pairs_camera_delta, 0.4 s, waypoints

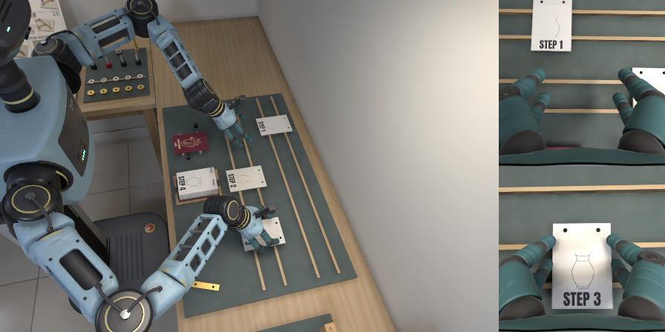R 50 187 936, 52 38 76, 22 80 -55, 62, tips 19 -40 131, 19 38 131, -19 48 131, -19 -48 131. L -27 -120 1087, 52 38 77, 23 80 -55, 88, tips 19 53 131, 19 -52 131, -19 -53 131, -19 52 132. Base. Camera 1711, 5 -57 -82

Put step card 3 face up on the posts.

R: position x=-47 y=-68 z=-25 rotation rx=-0.1 ry=-1.2 rz=+0.7 grip=+12 thumb thumb_x=+0 thumb_y=-6 thumb_z=+0 index index_x=+0 index_y=+8 index_z=+0 middle middle_x=+0 middle_y=-6 middle_z=+1 ring ring_x=+0 ring_y=+6 ring_z=+0 | L: position x=+0 y=+0 z=+0 grip=+1 thumb thumb_x=+0 thumb_y=+0 thumb_z=+0 index index_x=+0 index_y=-1 index_z=+0 middle middle_x=+0 middle_y=+0 middle_z=+1 ring ring_x=+0 ring_y=+0 ring_z=+0 | base forward=+0 left=+0 turn_left=+0.0
